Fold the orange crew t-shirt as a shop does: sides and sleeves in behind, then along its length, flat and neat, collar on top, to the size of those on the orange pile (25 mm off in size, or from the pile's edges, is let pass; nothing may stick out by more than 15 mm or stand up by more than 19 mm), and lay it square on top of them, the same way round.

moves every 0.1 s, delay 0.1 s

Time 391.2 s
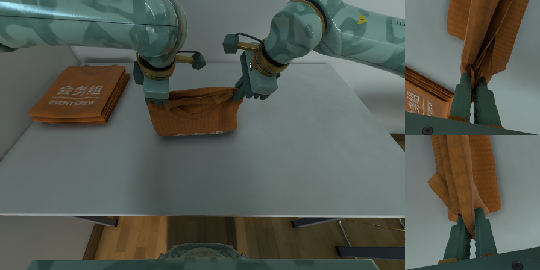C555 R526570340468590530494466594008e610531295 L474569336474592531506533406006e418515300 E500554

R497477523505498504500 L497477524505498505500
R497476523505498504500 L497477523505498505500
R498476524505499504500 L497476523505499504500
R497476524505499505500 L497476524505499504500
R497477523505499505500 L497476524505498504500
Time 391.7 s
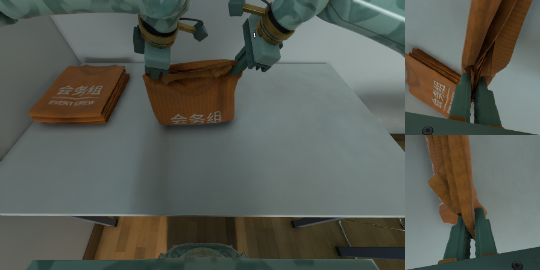C555 R525558352461585536494459591008e607529296 L472557348467587537506541409006e424510300 E500554

R498477521505499504500 L498478522505498504500
R499485514 L499486514
L499494505
hold
hold
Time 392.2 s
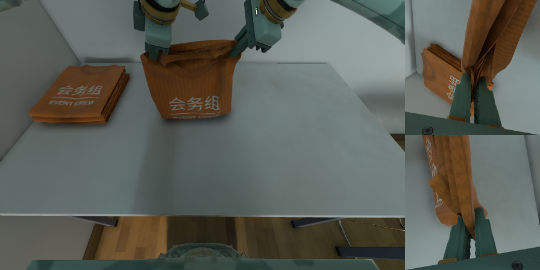C555 R524552358458582539494455589008e605527297 L472551354463584539506545411006e428508300 E500554

hold
hold
hold
hold
hold
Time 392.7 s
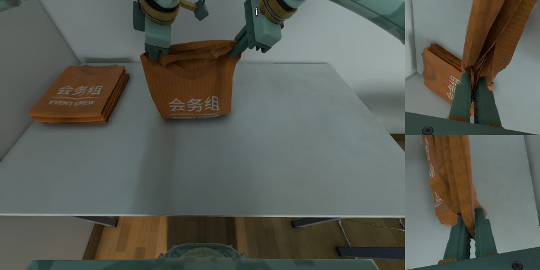C555 R524552358458582539495455589008e605527297 L472551354463584540506545411006e427508300 E500554

L500499499500500501500
hold
hold
hold
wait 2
R498488503502500502500 L498489504503501501500
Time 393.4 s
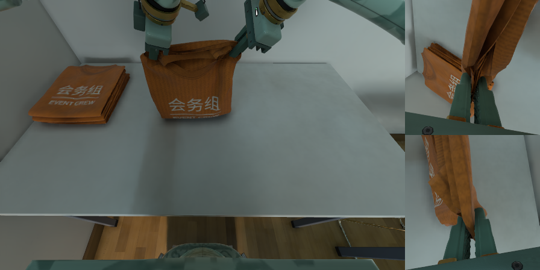C555 R524552358458582539495455589008e605527297 L472551354462584540506545411006e428508300 E500554

R495478507504500502500 L497479510505501502500
R494472509506500502500 L496474512506501502500
R495474509506501501500 L496475512505501502500e501498499
R496474509505501502500 L495474513505501502500e500499499
R496474509505501502500 L495474513505501502500e502497499
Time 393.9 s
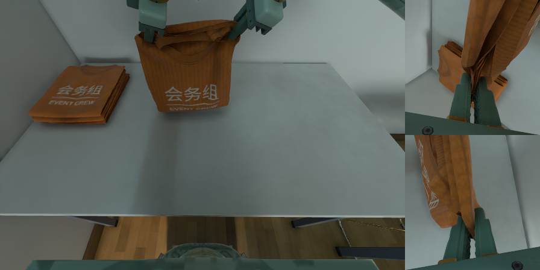C555 R521540363456577545497448585007e602523298 L470539360461579547502552414006e429505299 E500554

R496473509506501501500 L495473513506501502500e504492498
R494475508506502501500 L495475512506501502500e501496498
R489480508505503501500 L489481513506502501500e494501499
R483486507505504501500 L483488515505503501500
R479489507505504500500 L479490516505504501500
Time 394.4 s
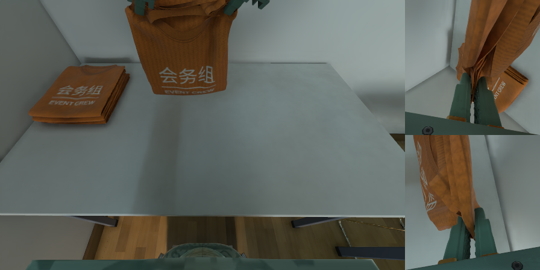C555 R517529367456572554501441580007e596518300 L465529367461574555499559420006e427505299 E500554

R479489505505505500500 L479490514505505501500
R480489506506505500500 L480489514506505501500
R479489506506505500500 L480490515506504500500
R479489506506504500500 L480490515505504500500
R479489506505504500500 L479490515505504500500
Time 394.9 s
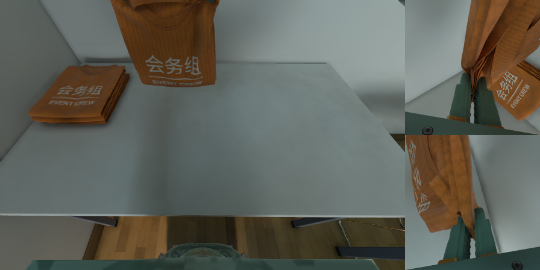C555 R505524371462567564507434574007e586514303 L454524376465568564492566425006e419509298 E500554

R480490506505505500500 L480489514506505500500
R481490505505505500500 L481490514506504500500
R487493502504503500500 L488494508
L496497503501501501500
R501498500501500501500 L501498500501501501500
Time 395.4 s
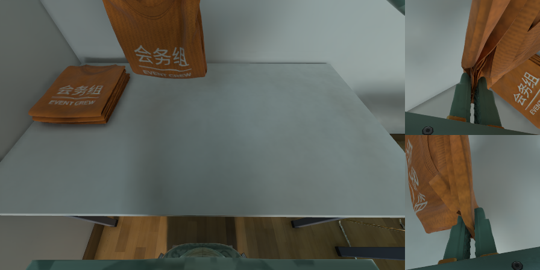C555 R498521373466563570511429570007e578511303 L447521381468564570488570430006e415512297 E500554

hold
R500499499
hold
hold
L500499498
L500499498
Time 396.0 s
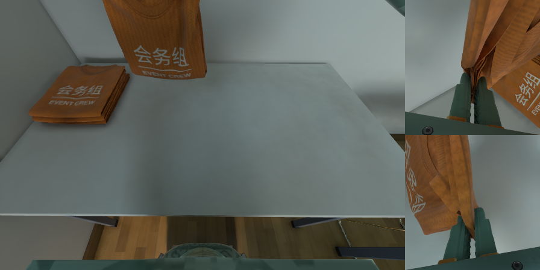C555 R498521373465563570512429570007e578511304 L447521381469564571487571431006e414512297 E500554

hold
R501498499
hold
hold
hold
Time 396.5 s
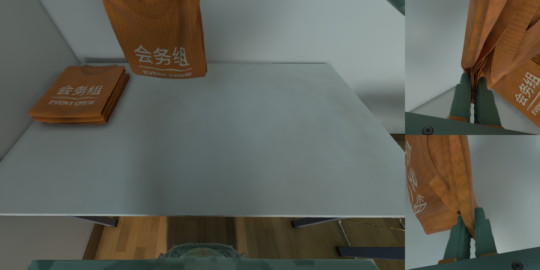C555 R498521373465563570512429570007e578511304 L447520381469564571487571431006e414512297 E500554

hold
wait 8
L501499499e504513506
Le508527511
Le510533512
R500500499 L500499500e515533512
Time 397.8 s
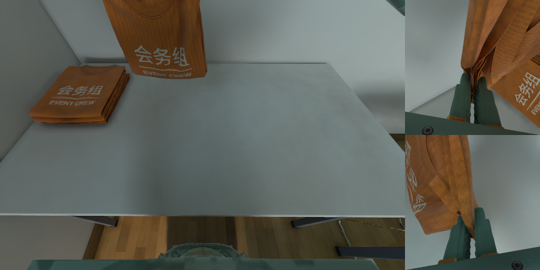C555 R498521373465563570512429570007e578511304 L447521381469564570487571430006e417521300 E500554

Le518532511
Le522531510
Le525530509
L500499499e527528507
Le530525506
